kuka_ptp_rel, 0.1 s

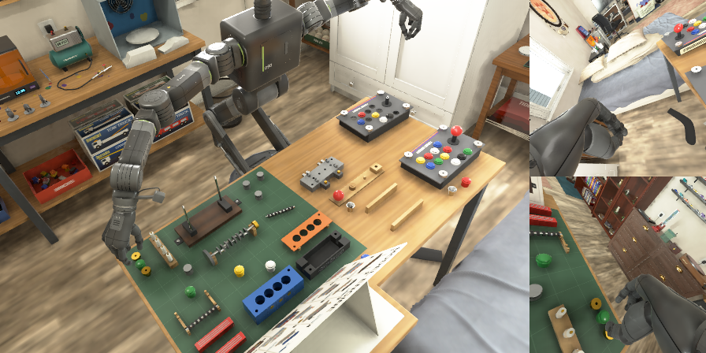R joints 98 75 -89 35 74 -56 25, 441 -827 873, 0 0 -100, 50 -87 0, 22, tips 15 21 124, 15 73 125, 6 43 74, -10 40 66, -21 39 59. L joints 141 101 -101 125 77 -91 38, 368 461 994, 1 0 -100, -95 -30 0, 0, tips 12 -44 121, 24 -48 125, 7 -53 126, -10 -42 61, -22 -40 55. Torso joints 195. Base. Camera 1192 -866 1735, -59 40 -70, 63 77 -10

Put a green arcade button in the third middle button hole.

R: PTP_REL {A1 -0.86, A2 0.21, A3 -0.13, A4 0.50, A5 0.02, A6 0.47, A7 1.16}
R: GRIP(21.8)
L: GRIP(0.4)
